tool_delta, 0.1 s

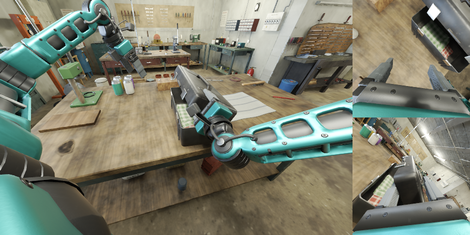R 87 207 359, -12 0 99, 50 -86 7, 64. L -178 155 535, 29 91 31, 74 0 -68, 93. Camera 438, 0 61 79, 100 0 0

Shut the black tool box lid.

R503475500500500482499 L500500500
